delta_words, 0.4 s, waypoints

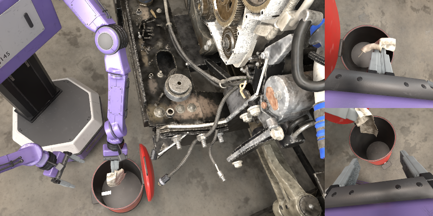R -270 1102 198, 60 78 -17, -24 -3 -97, 94. L -116 1119 216, -5 78 -62, -98 -16 -13, 2. Camera 1632, 7 91 42, 100 -8 0

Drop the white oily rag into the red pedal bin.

R right 1 L right 0 tipleft 1 open 44
